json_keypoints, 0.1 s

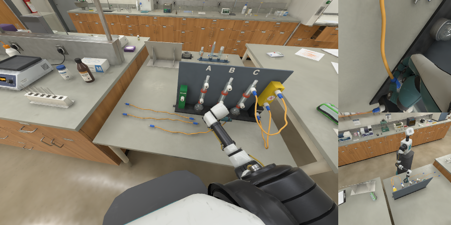R 370 -560 88, -26 -85 -45, 72 15 -68, 3, tips 18 33 107, 20 57 108, 7 45 62, -10 42 56, -22 42 51. Base. Head -19 49. Camera 76 -31 708, 61 -22 -77, -33 -94 0
{"arm": {"points": [401.2, -457.8, 142.5, 361.5, -561.7, 96.0, 378.3, -558.3, 79.9], "thumb": [18.3, 32.5, 106.9], "index": [19.5, 57.4, 108.0], "middle": [6.6, 44.7, 62.4], "ring": [-9.7, 42.4, 55.8], "little": [-22.0, 41.5, 50.5]}, "base": [0.0, 0.0, 0.000], "head": [-0.336, 0.849]}

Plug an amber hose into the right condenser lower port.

{"arm": {"points": [390.9, -477.5, 144.8, 359.2, -586.1, 103.6, 371.4, -582.0, 88.3], "thumb": [17.9, 40.5, 101.7], "index": [20.0, 46.9, 101.9], "middle": [6.6, 44.7, 62.3], "ring": [-9.8, 42.5, 55.6], "little": [-21.7, 41.5, 50.5]}, "head": [-0.338, 0.849]}
